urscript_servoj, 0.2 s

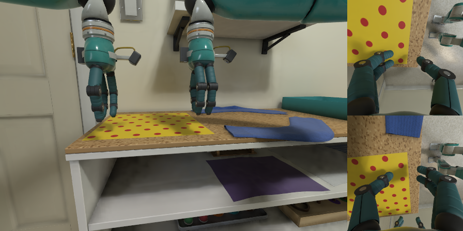R joints 114 57 -65 95 97 -99 -115, 533 -128 847, -6 1 -100, -100 2 6, 50, tips 0 -34 146, 12 33 146, -12 33 146. L joints 118 52 -72 92 98 -95 68, 532 87 839, -6 0 -100, -100 -2 6, 49, tips 0 34 145, 12 -32 146, -12 -32 146. Torso joints 320. Base. Camera 180 -14 896, 97 -14 -19, -15 -99 0
servoj([1.9813, 1.0001, -1.1266, 1.6515, 1.6852, -1.7359, -2.0029]) # right
rq_move(154) # right
set_thumb([0.000, -0.034, 0.146]) # right
set_index([0.012, 0.033, 0.146]) # right
set_middle([-0.012, 0.033, 0.146]) # right
servoj([2.0679, 0.9155, -1.2488, 1.6103, 1.7189, -1.6631, 1.1894]) # left
rq_move(156) # left
set_thumb([0.000, 0.034, 0.145]) # left
set_index([0.012, -0.032, 0.146]) # left
set_middle([-0.012, -0.032, 0.146]) # left
set_torso([0.320])
set_base([0.000, 0.000, 0.0000])

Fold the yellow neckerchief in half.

servoj([1.9779, 0.9895, -1.1286, 1.6469, 1.6779, -1.7339, -2.0311]) # right
rq_move(153) # right
set_index([0.012, 0.033, 0.147]) # right
set_middle([-0.012, 0.033, 0.147]) # right
servoj([2.0673, 0.9153, -1.2493, 1.6107, 1.7175, -1.6620, 1.1898]) # left
rq_move(155) # left
set_index([0.012, -0.033, 0.146]) # left
set_middle([-0.012, -0.033, 0.146]) # left
set_base([0.000, 0.000, -0.0001])
